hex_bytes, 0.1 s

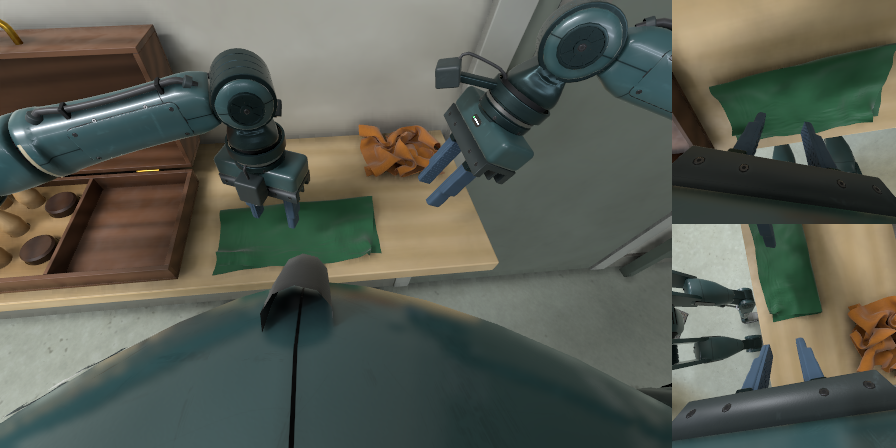R 136 326 293, -42 91 -5, -10 1 99, 34. L -95 388 291, 0 100 0, 95 0 -32, 50. Base. Head -5 55. Camera 1307, 0 82 57, 100 0 0

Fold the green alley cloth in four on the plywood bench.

800800800800800800B1882683480C8037FE7338A8800800800800800
